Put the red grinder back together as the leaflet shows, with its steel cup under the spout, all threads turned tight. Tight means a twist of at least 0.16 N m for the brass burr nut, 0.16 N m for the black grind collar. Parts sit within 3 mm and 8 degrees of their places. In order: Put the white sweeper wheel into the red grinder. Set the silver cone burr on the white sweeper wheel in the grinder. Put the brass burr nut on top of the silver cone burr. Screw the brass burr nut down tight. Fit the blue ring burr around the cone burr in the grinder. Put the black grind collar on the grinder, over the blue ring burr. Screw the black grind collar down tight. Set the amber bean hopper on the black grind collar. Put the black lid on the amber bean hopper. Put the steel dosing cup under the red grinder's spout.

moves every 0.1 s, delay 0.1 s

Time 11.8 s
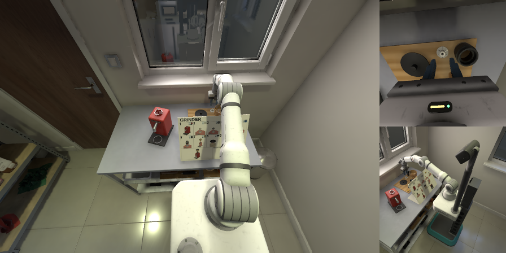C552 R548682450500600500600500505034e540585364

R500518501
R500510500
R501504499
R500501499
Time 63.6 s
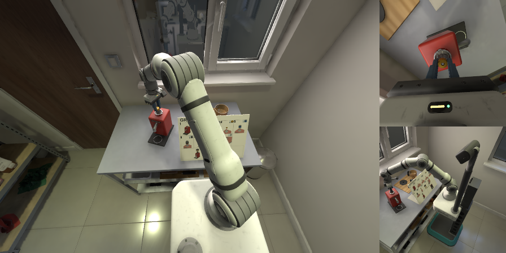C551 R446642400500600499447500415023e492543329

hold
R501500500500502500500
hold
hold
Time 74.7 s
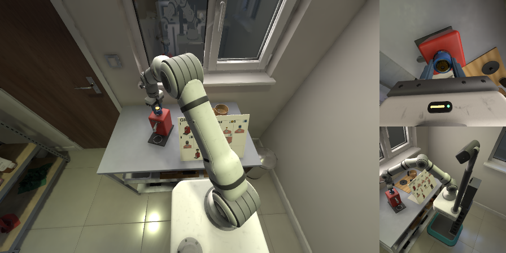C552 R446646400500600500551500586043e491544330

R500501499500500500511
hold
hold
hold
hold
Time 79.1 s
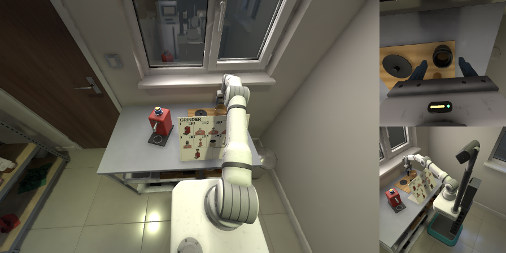C552 R565680451500600500600500505080e549590365

hold
R500503499
R500508499
R500514499
R500517500
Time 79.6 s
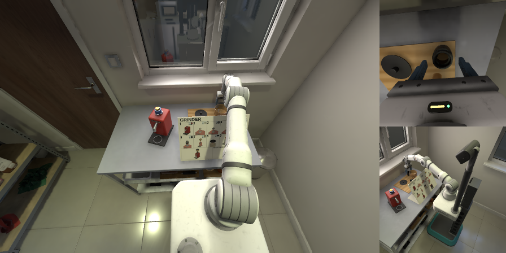C551 R565682451500600500600500505080e549590365

R500519500
R500518500
R500513500
R500507500500500500474
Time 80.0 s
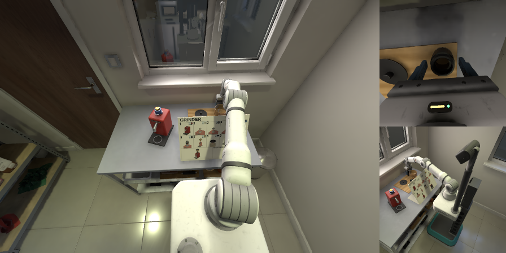C552 R565690451500600500600500505080e549596366

hold
R500501499
hold
hold
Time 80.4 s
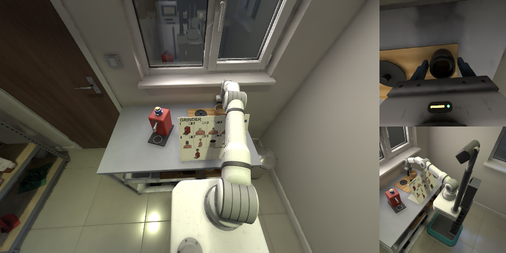C552 R565692451500600500600500505069e549597366

hold
hold
R500499500500500500493
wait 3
R500488500500500500504
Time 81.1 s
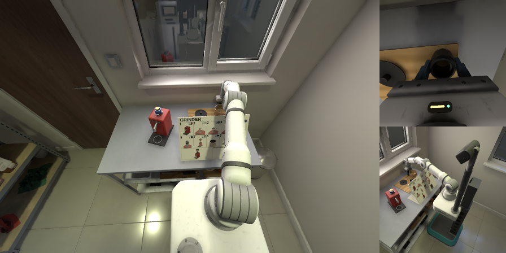C552 R565692451500600500600500505059e549597366

R500476499
R500467499
R500464499
R500462500
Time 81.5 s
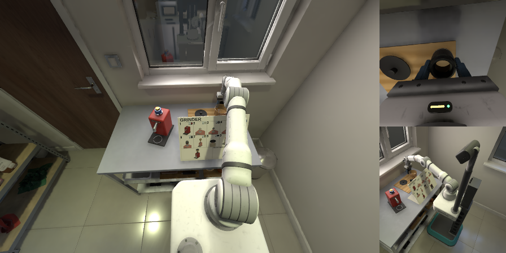C551 R565681451500600501600500505059e549591365

R498460499500499500500
R493454496500496500500
R486450493500491500500
R478451488500480500500
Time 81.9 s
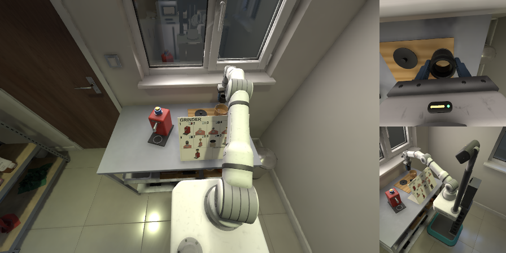C552 R563663450500600501600500509059e548580362

R471456484499469500500
R465461482499461500500
R462465480499457500500
R459470479500455501500
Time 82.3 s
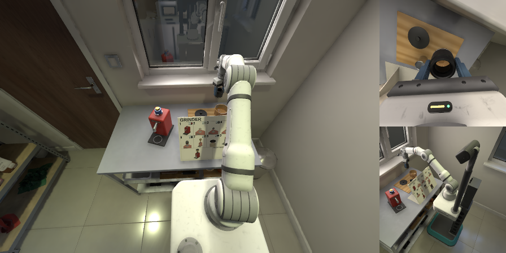C552 R550644444500600500583499555059e541562355

R457473478500454501500
R455477477500454500500
R453479477499454500500
R452482478499454500500
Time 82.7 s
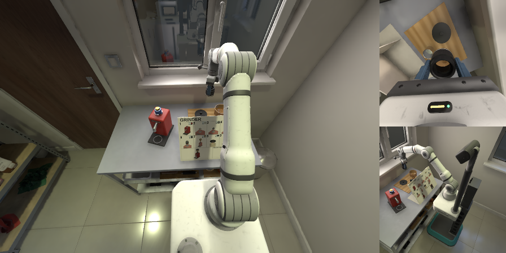C552 R531633434500600501529499596059e532548345

R452484478500454501500
R451486478500455501500
R451487479500455500500
R450490479500454500500
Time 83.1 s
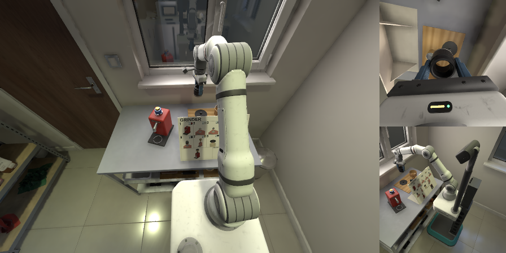C551 R509626425500600500462500592059e523540337

R450491480499454500500
R450492480499454501500
R449493480500454501500
R449495480500455501500
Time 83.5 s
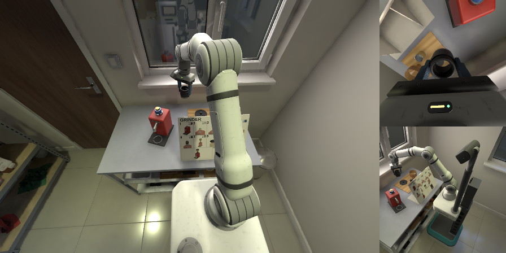C552 R487623416500600500411500546059e514536331

R448496480500456500500
R448498480500460500500
R449501479500466500500
R451504480499478501500
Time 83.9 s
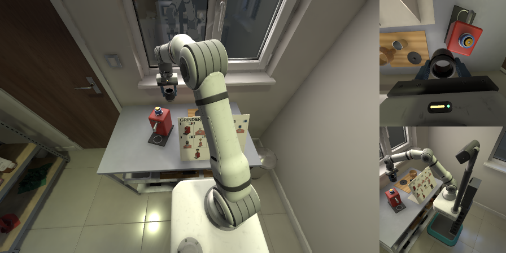C552 R464622408501600500401501485059e505535327

R454507481499488501500
R466513486
R480517491
R492518497
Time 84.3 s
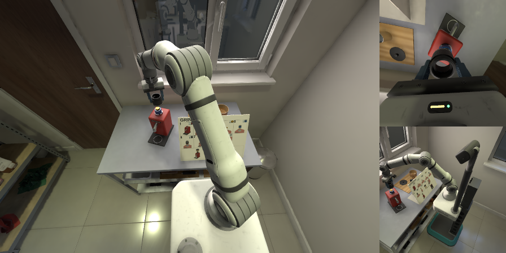C551 R447626401500600499405500469059e496538326

R498515500
R500510500
R500504500
R500501500
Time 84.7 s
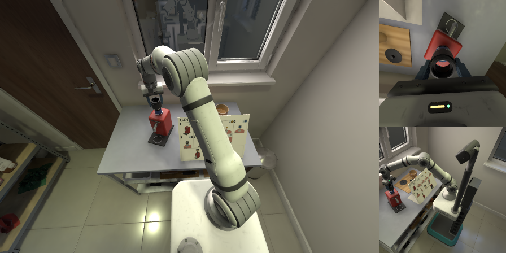C552 R446632400500600499405500469059e494540327

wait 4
R500500499
R500501499
R500503499
R500505500
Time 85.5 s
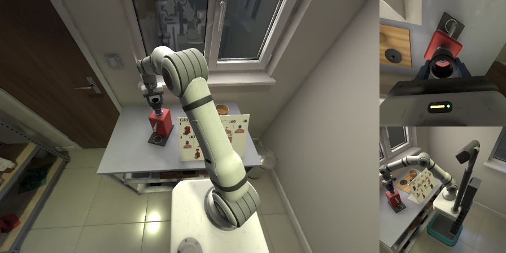C552 R446632400500600499405500469059e494540327

R500505500
R500505500
R500505499
R500505499
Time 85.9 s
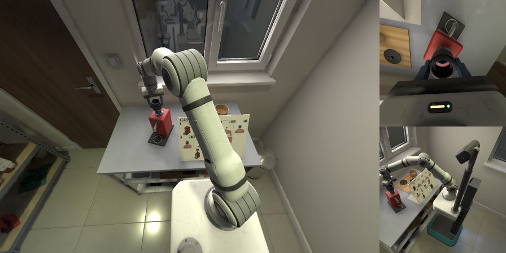C552 R446635400500600499405500469059e493541327

R500505500
R500506500
R500506500
R500505500
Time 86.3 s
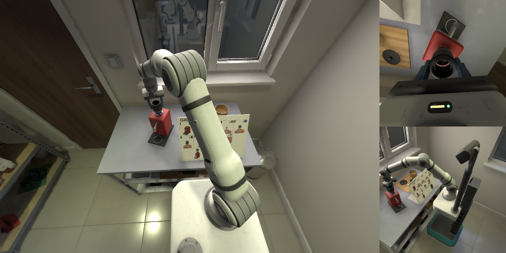C552 R446637400500600499405500469059e493542328

R500505500
R500505500
R500505500
R500505500
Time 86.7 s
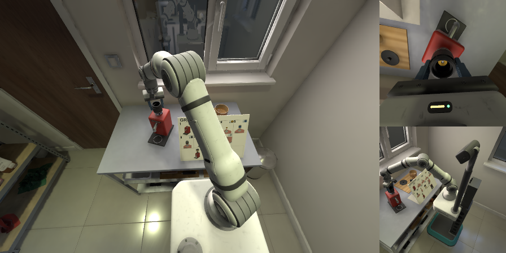C552 R446640400500600499405500469059e492542329

R500505500
R500505500
R500505499
R500506499
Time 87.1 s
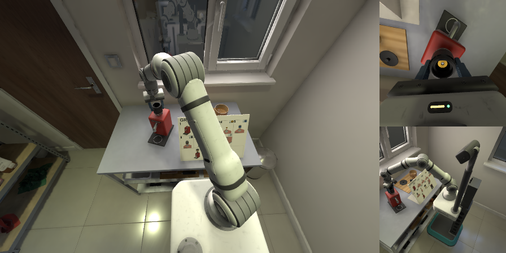C552 R446642400500600499405500469059e492543329

R500506500
R501505500
R501504500
hold
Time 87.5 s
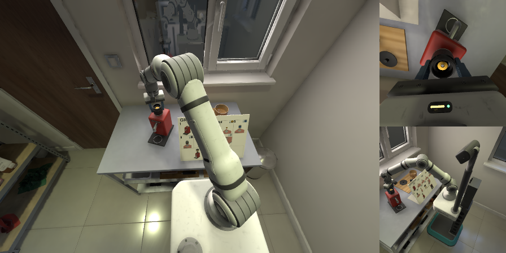C552 R446645400500600499405500469059e492544330

R500501500
hold
hold
R500501500501522500500
R500501500501545500500
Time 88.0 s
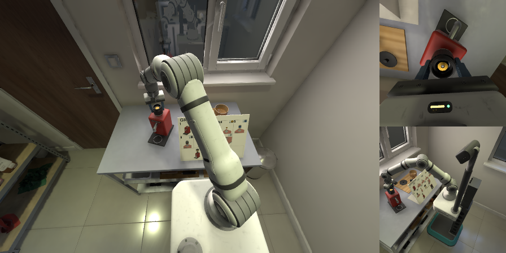C551 R446645400500600499404500473059e491544330

R500501500500555500500
R500501500500556499500
R500501500500555499500
R500501500500555499500
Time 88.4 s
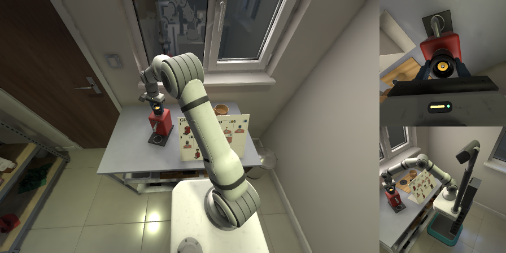C551 R446645400499600500414499551059e491544330

R500501500500555499500
R500501500500555499500
R500501500500556499500
R500501500500556499500
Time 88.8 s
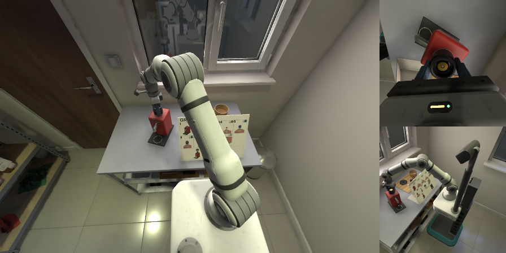C551 R446645400499600501479499598059e492544330

R500501500500555500500
R500501501500555500500
R500501501499555500500
R500501501500555500500
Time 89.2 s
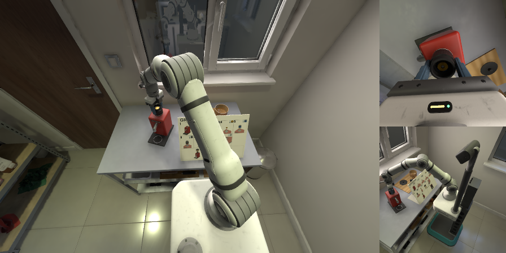C551 R446645400500600501558500582059e491544330

R500501500500555500500
R500501500500555500500
R501501500500555500500
R501501500500556500500
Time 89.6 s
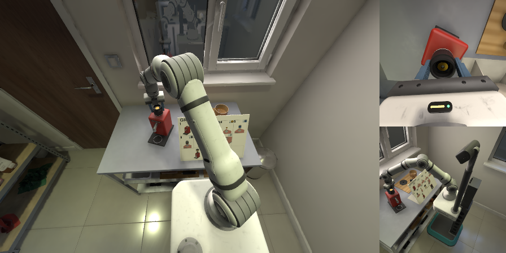C551 R446645400500600501599500513059e491544330

R501501500500556500500
R501501500500555500500
R501501500500555500500
R501501500500555500500
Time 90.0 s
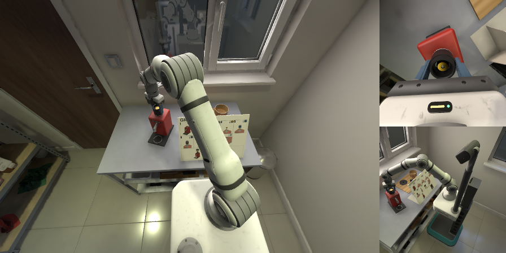C551 R446645400500600500576500436059e491544330

R501501500500555500500
R501501500500555500500
R501501500500555500500
R501501500500555500500
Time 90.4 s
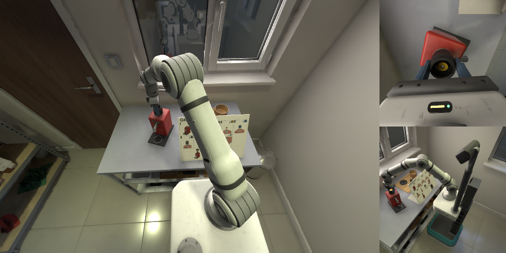C551 R446645400500600500505500400059e491544330

R500501500500556500500
R500501500500552500500
R500501500500532500500
R500501500500511500500
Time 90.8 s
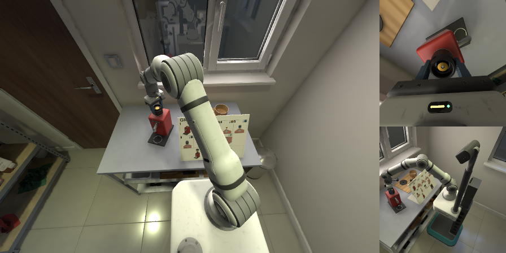C551 R446645400500600500434500425059e491544330

R500501500500502500500
hold
hold
R500501500500499500511
R500501500500495500500
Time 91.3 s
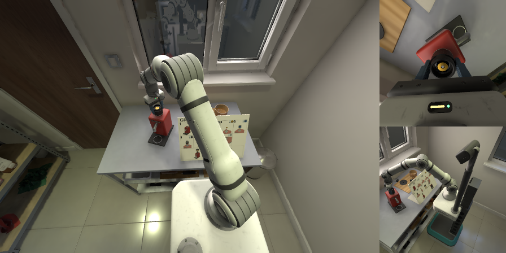C551 R446645400500600500430500428059e491544330

R500501500500476500500
R500501500500456500500
R500500500500447500500
R500499500500446500500
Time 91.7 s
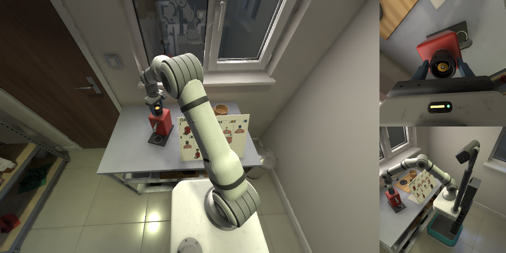C552 R446646400500600500458500409070e491544330

R500499500500447500500
R500500500500446500500
R500500500500446500500
R500500500500446500500
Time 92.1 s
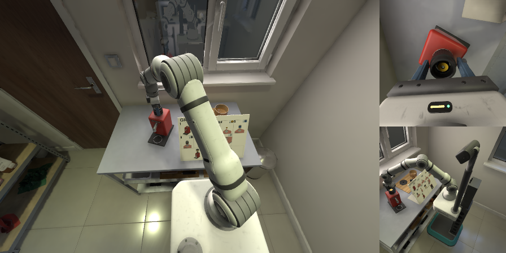C552 R446646400500600500537500407070e491544330

R501499500499446500500
R501499499499446500500
R500500500500447500500
R500500500500447500500
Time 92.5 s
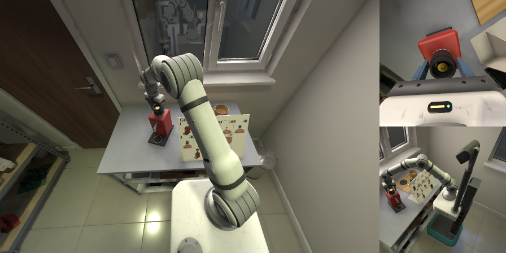C552 R446645400500600500593500463070e491544330

R500500500500446500500
R500500500500446500500
R500500500500446500500
R500500500500446500500
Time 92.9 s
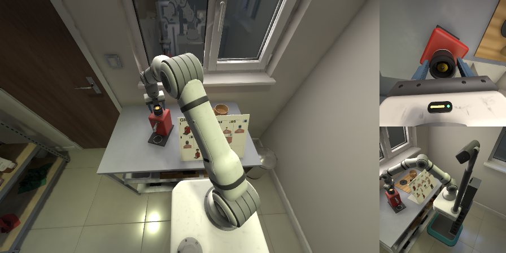C552 R446646400500600501591500541070e491544330

R500500500499446500500
R500499500499450500484
R500499500500468500500
R500500499500491500500
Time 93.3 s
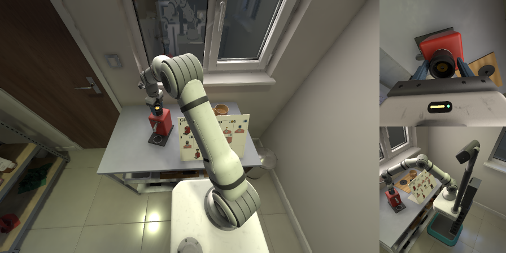C552 R446646400500600500535500594068e491544330

R501500500501519500500
R501500500501543500500
R501500500500553500493
R501500500500555500504
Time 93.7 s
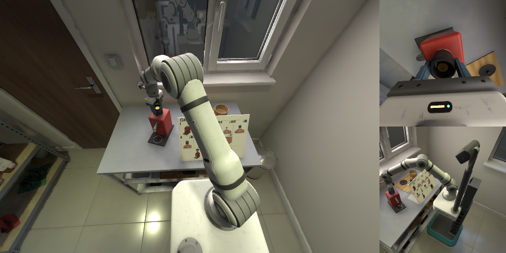C552 R446646400500600500553500585059e491544330

R501500500500555500500
R501500500500554499500
R501500500500554499500
R500500500500554499500
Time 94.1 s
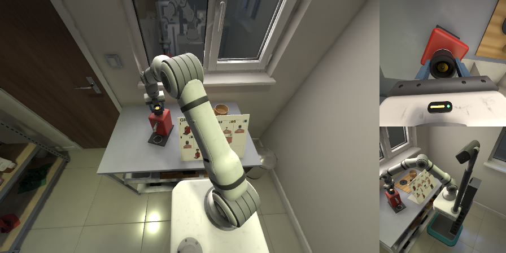C551 R446646400500600500598500519059e491544330

R500500500500554499500
R500500500500554499500
R500500500500555499500
R500500500500555499500
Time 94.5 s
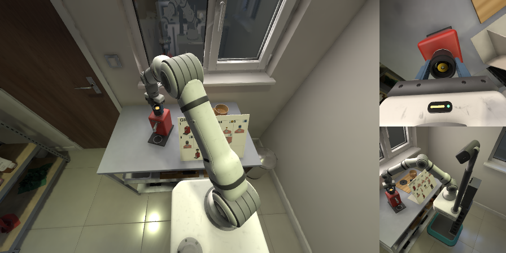C551 R446646400500600500581500442059e491544330

R500500500500554499500
R500500500500554499500
R500500500499554499500
R500500500499554500500
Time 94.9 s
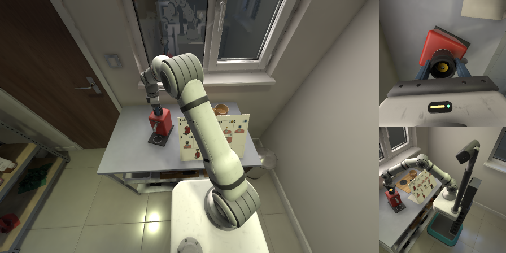C551 R446646400500600500513500401059e491544330

R500500500500554500500
R500500500500551500500
R500500501499532500500
hold
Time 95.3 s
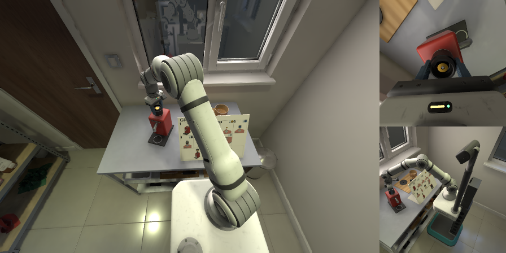C551 R446646400500600500439500421059e491544330

R500500501500502500500
hold
hold
R500500501500499500511
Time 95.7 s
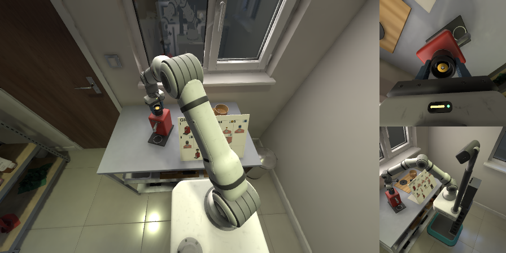C551 R446646400500600500430500428059e491544330

R500500501500495500500
R500500501500476500500
R500500500500457500500
R500500499500448500500
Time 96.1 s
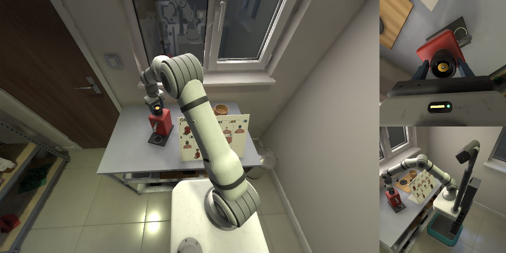C552 R446646400500600500442500419070e491544330

R500500499499446500500
R500499500499446500500
R500500500500446501500
R500500500500446501500
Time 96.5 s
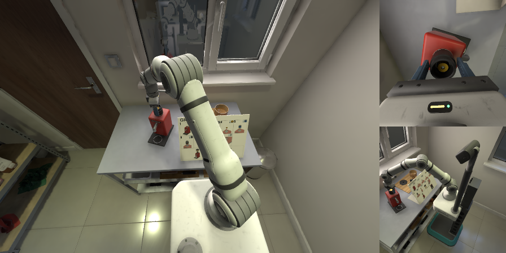C552 R446646400501600500518500402070e491545330

R500499500500446500500
R500500500500446500500
R500500499500446500500
R501500499500446500500
